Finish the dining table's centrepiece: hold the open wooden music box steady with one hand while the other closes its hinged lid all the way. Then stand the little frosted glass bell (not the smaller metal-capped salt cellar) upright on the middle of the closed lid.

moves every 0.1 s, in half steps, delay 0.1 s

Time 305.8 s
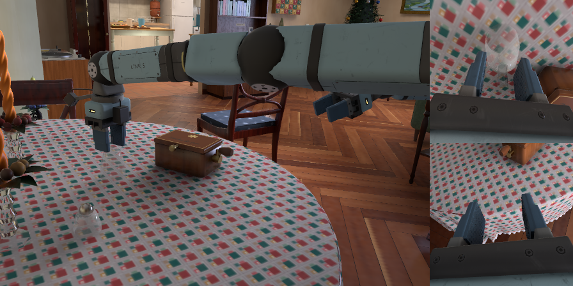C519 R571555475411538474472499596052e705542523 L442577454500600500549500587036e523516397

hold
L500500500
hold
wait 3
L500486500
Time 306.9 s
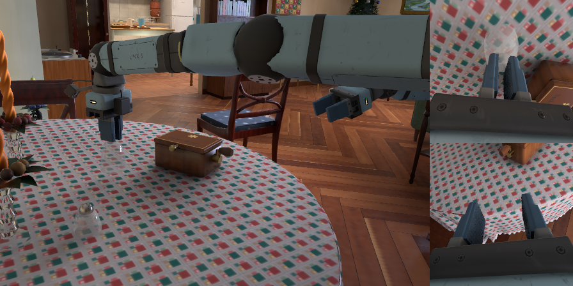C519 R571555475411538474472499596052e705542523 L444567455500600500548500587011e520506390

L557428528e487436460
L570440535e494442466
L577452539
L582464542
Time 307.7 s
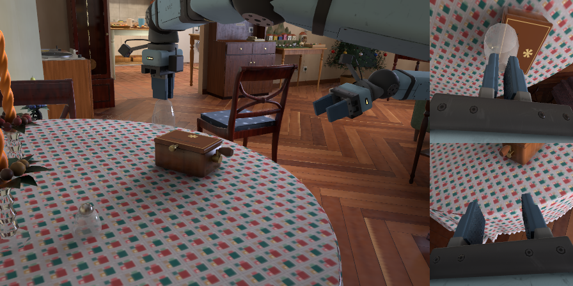C519 R571555475411538474472499596052e705542523 L476549470500600500548500587011e519488381

L548524524e502502509
L531532516
L518530510
L509524504
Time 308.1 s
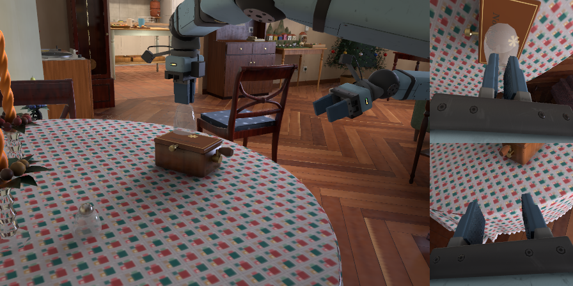C519 R571555475411538474472499596052e705542523 L484553474500600500548500587011e519489382

L504516501
L500508500
hold
hold
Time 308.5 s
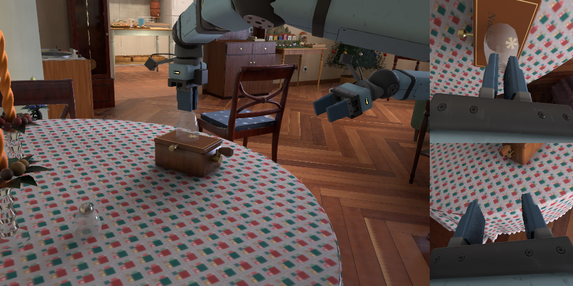C519 R571555475411538474472499596052e705542523 L486557475500600500548500587011e519491383

L500504500500500500528
hold
hold
hold
hold
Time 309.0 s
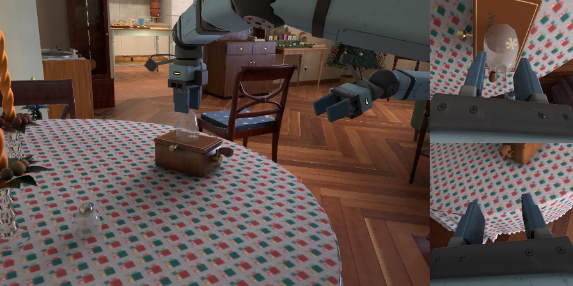C519 R571555475411538474472499596052e705542523 L486558475500600500548500587039e519491383

hold
L500496500
L500484500
L503466497
L511446490
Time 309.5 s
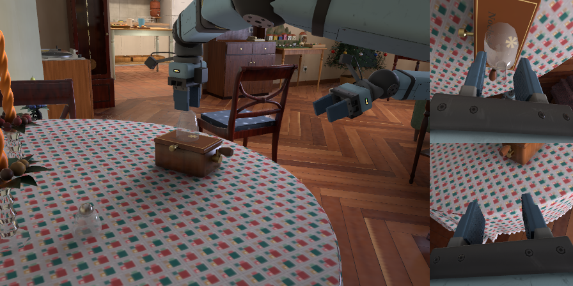C519 R571555475411538474472499596052e705542523 L486554475500600500548500587039e519490382

L519430480e499460469
L532430469e499454454
L545436459
L550448454
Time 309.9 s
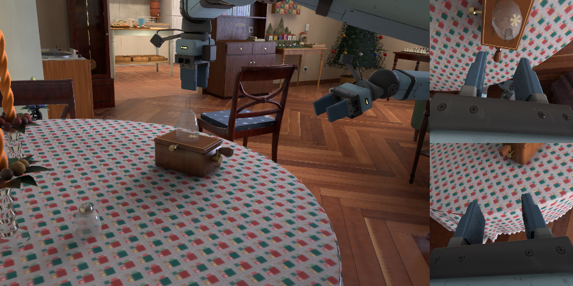C519 R571555475411538474472499596052e705542523 L491541469499600500548500587039e518483376

L548462454
L539476464
L526486475
L513494489
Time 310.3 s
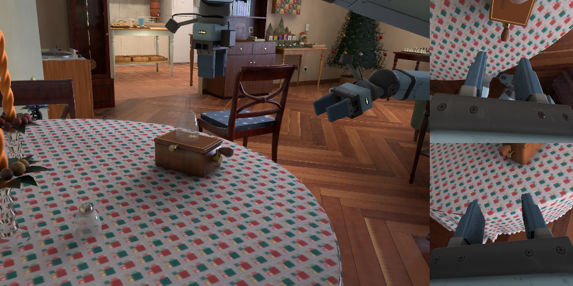C519 R571555475411538474472499596052e705542523 L501533460499600500548500587039e517478362

L503498497
hold
hold
hold
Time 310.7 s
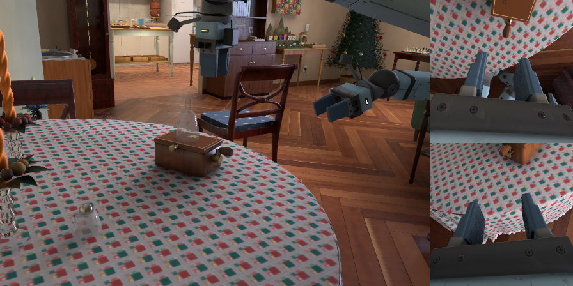C519 R571555475411538474472499596052e705542523 L502532460500600500548500588039e517478361

hold
hold
hold
hold
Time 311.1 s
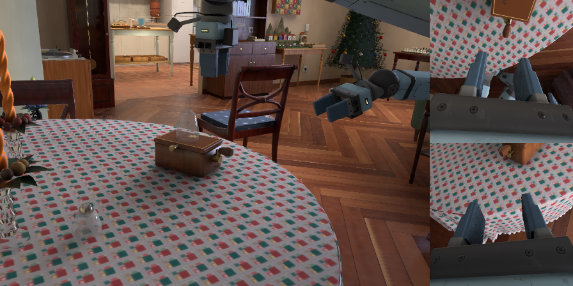C519 R571555475411538474472499596052e705542523 L502533460500600500548500587039e517478361

done
